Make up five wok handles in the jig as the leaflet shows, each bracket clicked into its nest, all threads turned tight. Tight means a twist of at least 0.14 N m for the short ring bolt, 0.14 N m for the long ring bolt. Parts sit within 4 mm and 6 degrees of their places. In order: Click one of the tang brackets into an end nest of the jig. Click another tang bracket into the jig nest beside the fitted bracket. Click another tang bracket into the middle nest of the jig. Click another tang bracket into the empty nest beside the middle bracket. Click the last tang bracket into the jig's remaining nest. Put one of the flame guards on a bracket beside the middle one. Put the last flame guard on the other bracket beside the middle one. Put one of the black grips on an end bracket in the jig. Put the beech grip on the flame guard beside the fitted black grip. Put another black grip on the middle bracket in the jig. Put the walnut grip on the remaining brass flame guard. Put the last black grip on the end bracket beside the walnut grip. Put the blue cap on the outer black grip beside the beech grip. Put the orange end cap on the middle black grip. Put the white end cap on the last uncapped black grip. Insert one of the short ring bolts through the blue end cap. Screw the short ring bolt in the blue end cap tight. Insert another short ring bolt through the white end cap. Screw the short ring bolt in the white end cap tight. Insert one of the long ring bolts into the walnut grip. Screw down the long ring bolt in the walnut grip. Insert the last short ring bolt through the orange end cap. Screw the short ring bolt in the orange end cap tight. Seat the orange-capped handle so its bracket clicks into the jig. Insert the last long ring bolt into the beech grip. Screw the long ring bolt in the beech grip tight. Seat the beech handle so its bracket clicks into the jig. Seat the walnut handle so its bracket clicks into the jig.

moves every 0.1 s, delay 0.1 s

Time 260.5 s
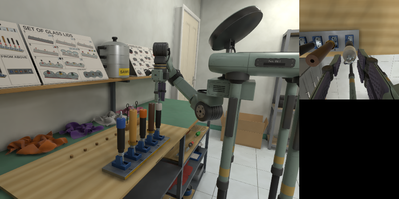C511 R512543483500600500543500590035e540521560

R501500500500445500500e504496500
R501500500500446500500e502498500
R500500500500446500500e499500499
R499500500500444500500e499501500
R500500500500444500500e499501500
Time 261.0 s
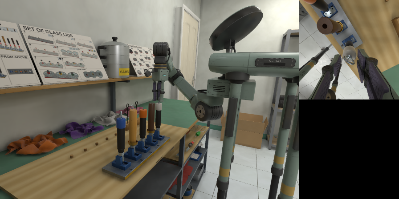C511 R512543483500600500445500584035e541521559

R500500500500445500500e499502501
R500500500500446500500e499502501
R500500500500446500500e499501500
R500500500500446500500e504497501
R500500500500446500500e505496501
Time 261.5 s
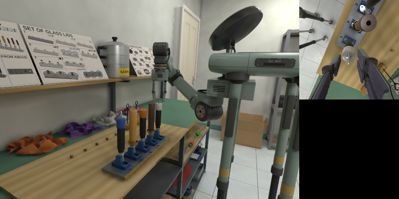C511 R512543483500600500401500483035e541521559

R500500500500446500500e501499500
R500500500500445500500e499501500
R500500500500445500500e499501500
R500500500500444500500e499501500
R500500500500445500500e499501500
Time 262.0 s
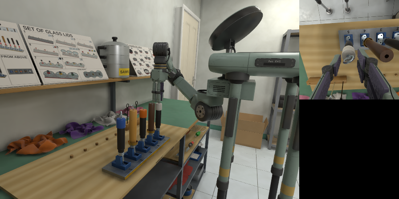C511 R512543483500600500465500406035e541521559

R500500500500445500500e498501500
R500500500500445500500e498501500
R500500500500446500500e494505499
R500500500500449500500e492508499
R500500500500468500500
